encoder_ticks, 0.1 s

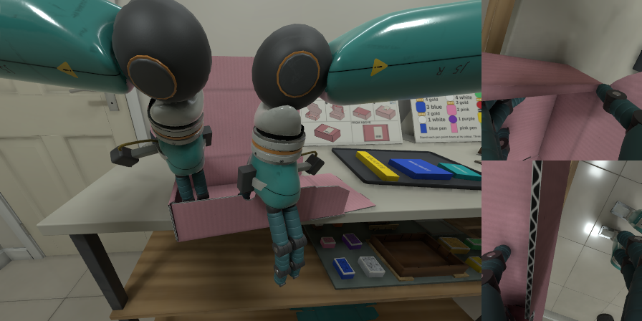R joints 80 39 -77 109 -112 81 63, 408 -35 828, 12 6 -99, -90 -42 -13, 124, tips 0 -70 147, 12 71 146, -12 71 147. L joints 83 43 -79 115 -138 95 118, 490 103 881, 55 19 -81, 72 39 58, 85, tips 0 50 146, 12 -56 147, -12 -50 147. Torso joints 469. Base. Head 0 25. Camera 198 -1 1052, 91 0 -42, 0 -100 0
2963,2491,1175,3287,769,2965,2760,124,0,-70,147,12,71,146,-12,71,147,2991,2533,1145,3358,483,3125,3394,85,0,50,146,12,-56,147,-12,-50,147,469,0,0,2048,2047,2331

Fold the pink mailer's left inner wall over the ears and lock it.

2962,2479,1169,3249,802,2982,2749,109,0,-52,151,12,70,147,-12,71,147,2989,2544,1145,3350,513,3110,3358,71,0,29,145,12,-33,146,-12,-51,147,467,0,0,2048,2047,2331
